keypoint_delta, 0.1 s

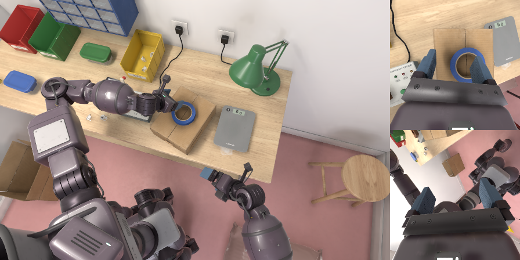R 20 847 93, -64 67 37, 53 74 -42, 94. L -142 897 452, 48 73 49, 72 -1 -70, 73. Camera 1090, -5 95 32, 100 5 0

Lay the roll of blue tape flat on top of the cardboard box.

R500500500 L492463502510500491488500511
